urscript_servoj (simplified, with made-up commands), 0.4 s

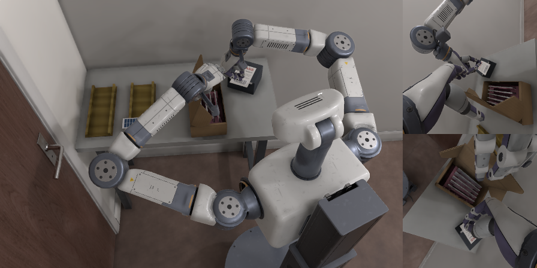R joints 103 25 -82 89 92 -96 0, 540 -87 998, -9 -51 -86, 46 74 -49, 0, tips 16 43 123, 24 51 125, 6 51 125, -10 41 61, -22 41 55. L joints 105 50 -76 121 89 -59 -2, 489 67 1068, 43 -5 -90, -26 95 -18, 96, tips 15 12 123, 21 -106 124, 4 -106 125, -12 -107 122, -28 -105 102. Torso joints 567. Base. Camera -284 435 2049, 52 -22 -83, -44 -90 -4
right: servoj([1.7989, 0.4309, -1.4393, 1.5467, 1.6053, -1.6731, -0.0024])
right: rq_move(255)
right: set_thumb([0.016, 0.043, 0.123])
right: set_index([0.024, 0.051, 0.125])
right: set_middle([0.006, 0.051, 0.125])
right: set_ring([-0.010, 0.041, 0.061])
right: set_little([-0.022, 0.041, 0.055])
left: servoj([1.8283, 0.8678, -1.3207, 2.1070, 1.5536, -1.0263, -0.0321])
left: rq_move(0)
left: set_thumb([0.015, 0.012, 0.123])
left: set_index([0.021, -0.106, 0.124])
left: set_middle([0.004, -0.106, 0.125])
left: set_ring([-0.012, -0.107, 0.122])
left: set_little([-0.028, -0.105, 0.102])
set_torso([0.567])
set_base([0.000, 0.000, 0.0000])

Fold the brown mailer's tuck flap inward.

right: servoj([1.7684, 0.4845, -1.4296, 1.6077, 1.5903, -1.6294, 0.0089])
right: set_thumb([0.016, 0.046, 0.122])
right: set_index([0.023, 0.050, 0.125])
right: set_middle([0.006, 0.050, 0.124])
right: set_little([-0.021, 0.041, 0.055])
left: servoj([1.5591, 0.9435, -1.2120, 1.9482, 1.8179, -0.7423, -0.5245])
left: set_ring([-0.012, -0.106, 0.122])
set_base([0.000, 0.000, 0.0002])
